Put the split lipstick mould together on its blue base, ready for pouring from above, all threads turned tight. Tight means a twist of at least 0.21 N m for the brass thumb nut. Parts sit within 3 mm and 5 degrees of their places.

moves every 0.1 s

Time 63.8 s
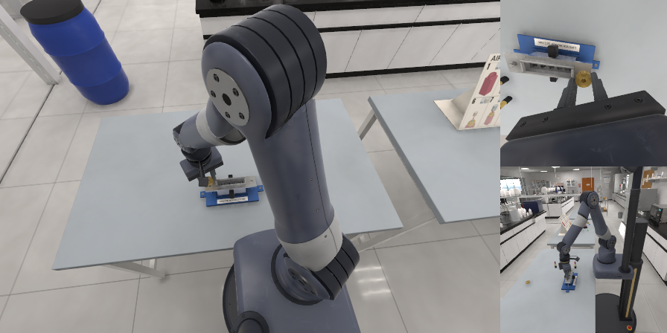C559 R466661337500600500416500447029e506536301 E493558

hold
R501499500
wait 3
R501500500
R500502499
R500504499
R501506499
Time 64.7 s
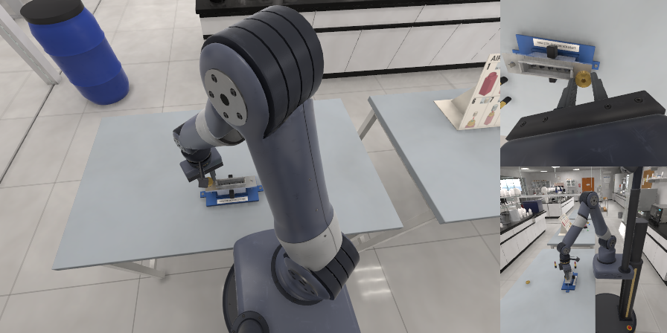C559 R466662337500600500415500447029e505537301 E493558

R501508500
R501506500
R501504500
hold
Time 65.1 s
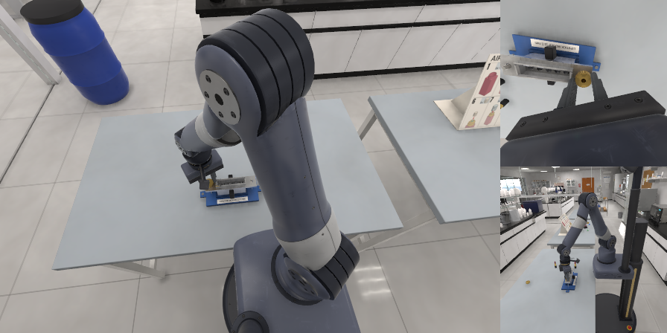C559 R466665337500600500415500447029e503538303 E493558

hold
R501502500500524500506
R501502500500549500500
R501502499500558500500
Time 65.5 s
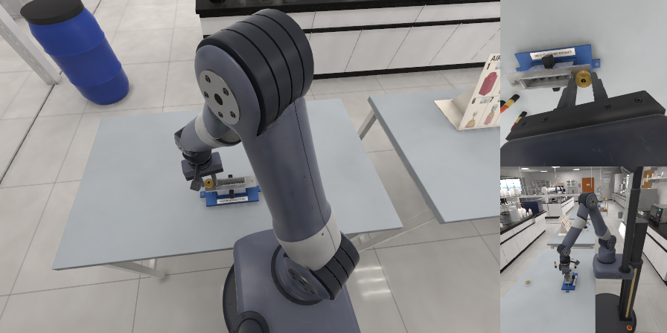C559 R466665337500600500402500480029e503538303 E493558

R501502499500558500500
R501501499500558500500
R501501499500559500500
R501501499500559500500
